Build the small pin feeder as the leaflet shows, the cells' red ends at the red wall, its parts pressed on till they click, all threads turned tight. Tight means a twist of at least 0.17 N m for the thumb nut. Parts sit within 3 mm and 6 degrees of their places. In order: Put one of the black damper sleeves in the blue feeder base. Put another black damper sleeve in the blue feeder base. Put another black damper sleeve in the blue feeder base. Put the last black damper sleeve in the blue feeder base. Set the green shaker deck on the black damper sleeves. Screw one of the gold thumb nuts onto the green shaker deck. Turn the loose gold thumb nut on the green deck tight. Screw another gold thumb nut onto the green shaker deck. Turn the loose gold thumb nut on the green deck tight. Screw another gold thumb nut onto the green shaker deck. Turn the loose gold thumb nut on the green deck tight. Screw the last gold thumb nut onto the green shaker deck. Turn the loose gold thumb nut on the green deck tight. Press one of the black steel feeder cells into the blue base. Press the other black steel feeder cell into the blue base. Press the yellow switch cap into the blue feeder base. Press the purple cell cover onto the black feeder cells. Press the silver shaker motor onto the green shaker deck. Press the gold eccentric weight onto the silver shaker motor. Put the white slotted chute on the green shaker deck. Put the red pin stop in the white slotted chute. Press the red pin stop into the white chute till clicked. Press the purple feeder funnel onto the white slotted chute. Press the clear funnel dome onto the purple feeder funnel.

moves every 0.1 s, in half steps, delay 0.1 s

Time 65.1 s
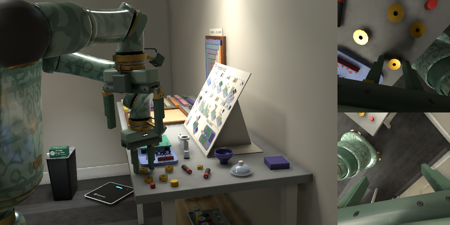C512 R481545441500600500590500456110e452492375 L477596503500600500416500446039e456532573

hold
hold
L497498499500500500461
hold
hold
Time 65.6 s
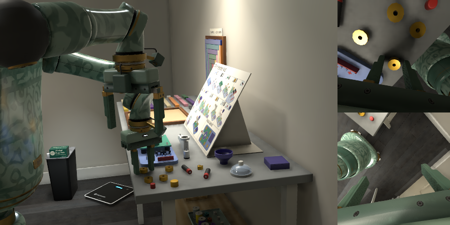C512 R481545441500600500590500456110e452492375 L476596503500600500416500446022e456532573

L500500500
L500488500
L500470500
L498450513500486500500
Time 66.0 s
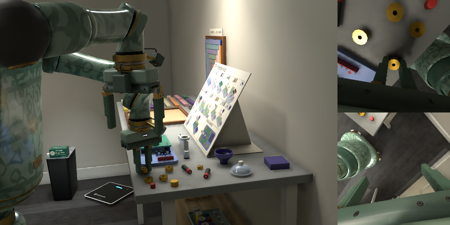C512 R481545441500600500590500456110e452492375 L476594503500600500416500446022e456530573

L495438534500462500500
L490446560500436500500
L487466583500414500500e465466573
L487480594500400500500
